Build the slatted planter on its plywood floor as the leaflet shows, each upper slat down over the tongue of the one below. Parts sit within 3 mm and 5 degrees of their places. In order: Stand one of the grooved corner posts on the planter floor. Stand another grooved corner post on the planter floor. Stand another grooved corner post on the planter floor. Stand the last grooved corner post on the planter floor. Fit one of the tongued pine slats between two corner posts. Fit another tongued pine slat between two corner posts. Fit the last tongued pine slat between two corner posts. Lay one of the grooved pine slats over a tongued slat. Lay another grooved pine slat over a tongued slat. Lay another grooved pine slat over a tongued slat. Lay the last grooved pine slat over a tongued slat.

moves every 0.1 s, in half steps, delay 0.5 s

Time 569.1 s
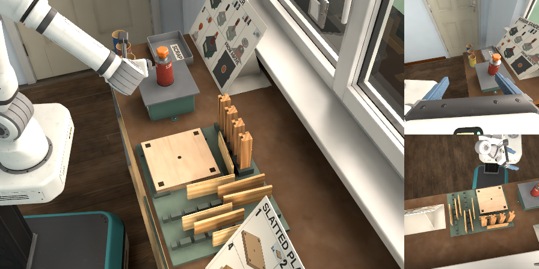C548 R441707504484552584598500519110e377622468

hold
R508498500494500499500
R519496504485498497460
R534500504474498494460
R547508505465498490460
R555512505458498490460
R557514505456496490461
R556514503458498490500
R554514503458498490500
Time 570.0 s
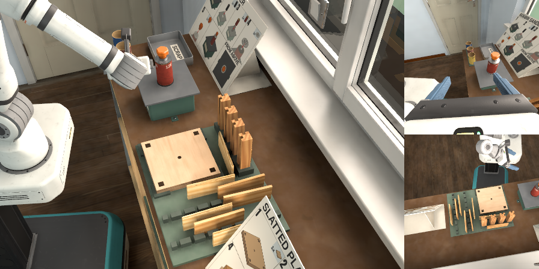C548 R444706505484558580598500520097e376622468

R554512503458498490500
R557512505458496490500
R556514503458496490500
R556512503458498488500
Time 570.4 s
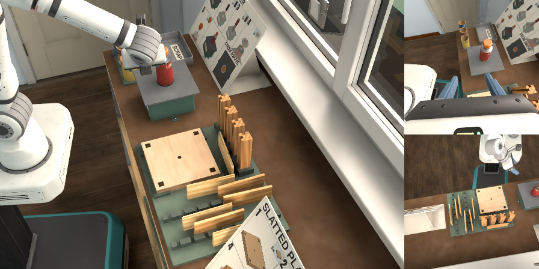C548 R455709505487580558598500522061e378622470

R556512503458498488500
R556510503458496488500
R556512503458496488500
R556510503458496488500
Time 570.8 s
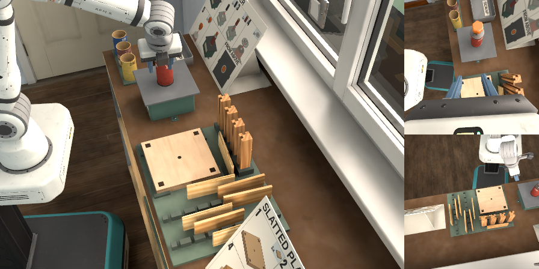C548 R467712506492595531597501524044e385624474

R556512501458496488500
R556512503457498486500
R556512503457498486500
R556512503457496486500
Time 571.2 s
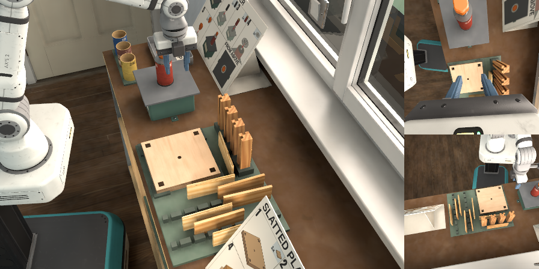C548 R479714506499600501597500526044e393627480

R556516503458496488500
R556518503460496487500
R556522503459496485500
R554530503459496485500
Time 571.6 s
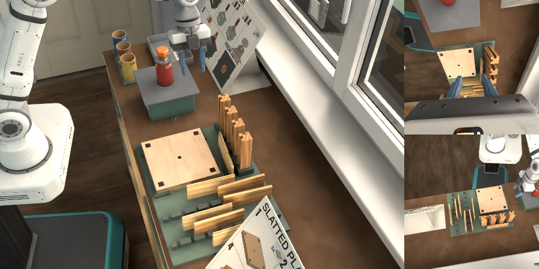C548 R491717506508595470596500528044e403632488

R542536504469498489500
R525538502482498494500
R510528500493498496500
hold
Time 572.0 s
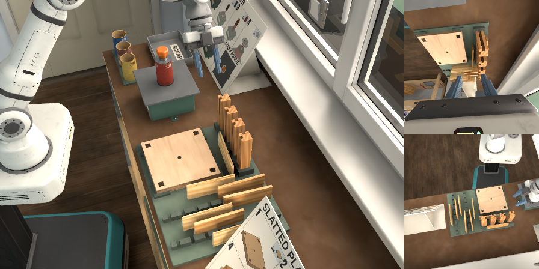C548 R503720507517581444595500530044e414640498

hold
R498498500500500500500
hold
R505514497
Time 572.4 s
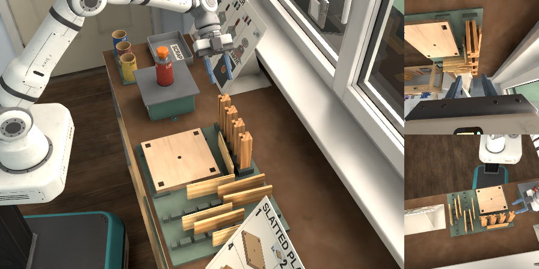C548 R510727507523568430595500532044e422650506

R516536490500502500500
R518556489
R511566495
R501566498
R498560499
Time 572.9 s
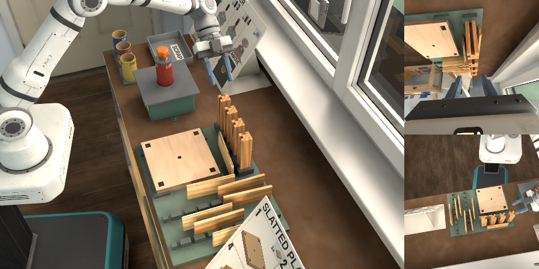C548 R510728508524567430595500532044e423651507

R500556500
R500556500
R500550500
R498542499500500500476
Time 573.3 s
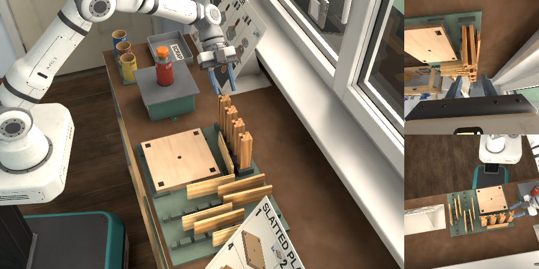C548 R513738506523567429595500531044e428656508

R498526500
hold
R500500500
hold
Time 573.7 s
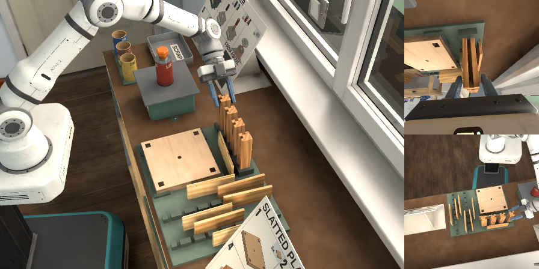C548 R513751506523567429595500531044e431661510

hold
hold
R500482500
R500454500
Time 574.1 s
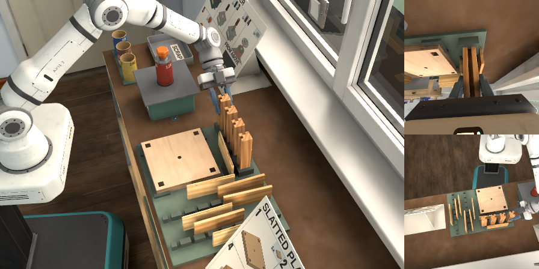C548 R513757506523567429595500531032e433664511

R498438500505496503500
R494440499512492507500
R489458498518484514500
R485478499526474521500
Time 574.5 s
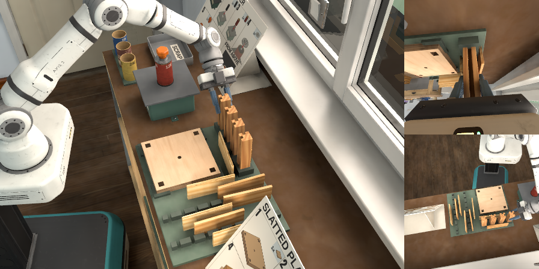C548 R513757506523567429595500531031e433664511

R484492500528468522500
R481496498527464518500
R481498498526460514500
R481498498523456511500
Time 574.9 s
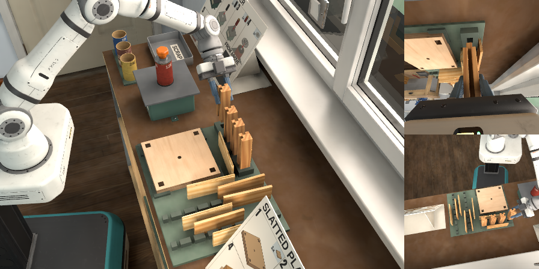C548 R513745506524571434594501535031e429657508

R481496498520454507500
R481498498519452504500
R481496496516452498500
R480496495513450493500
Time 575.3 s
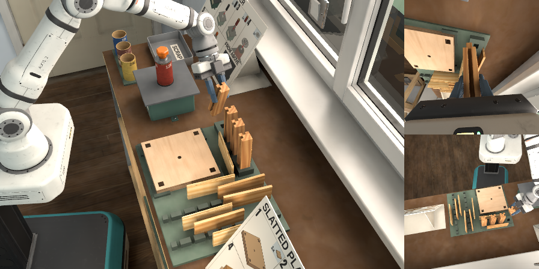C548 R509744506526586455582505557031e422647500

R478496495509450487500
R478498495506452484500
R478498493505454480500
R480498493503454477500
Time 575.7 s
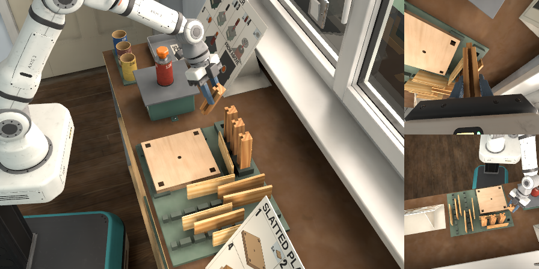C548 R505744505534592479558498582031e414639492

R482496492499462480500
R486498495498474484500
R491498496499482488500
R491500498500484490500
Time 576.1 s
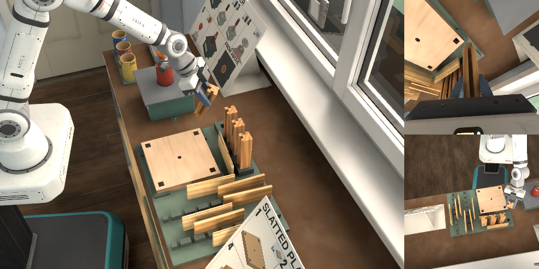C548 R501743504547588499525488596031e406633485

R488500501500484490500
R487500499497482486500
R486502491492476475500
R480506486489472470500
